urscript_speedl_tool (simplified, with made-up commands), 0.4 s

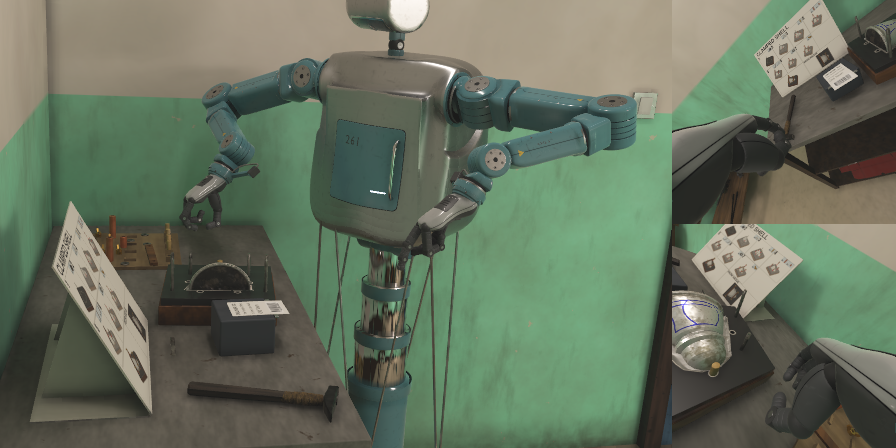R -289 568 1983, 5 99 -15, -82 -4 -56, 10, tips 17 29 106, 17 66 108, 6 43 74. L 211 483 1555, 0 100 0, 83 0 55, 0, tips 33 -78 95, 29 -110 121, 5 -40 64. Base. Camera 1535, 2 26 97, 100 -6 0

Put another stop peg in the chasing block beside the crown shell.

right: speedl(in_tool([-0.037, -0.001, -0.015, 0.09, -0.31, -0.14]), a=5)
right: rq_move(227)
right: set_thumb([0.000, 0.000, 0.000])
right: set_index([0.000, 0.000, 0.000])
right: set_middle([0.000, 0.000, 0.000])
left: speedl(in_tool([0.000, 0.000, 0.000, 0.00, 0.00, 0.00]), a=5)
left: rq_move(255)
left: set_thumb([0.000, 0.000, 0.000])
left: set_index([0.000, 0.000, 0.000])
left: set_middle([0.000, 0.000, 0.000])
set_base([0.000, 0.000, 0.000])
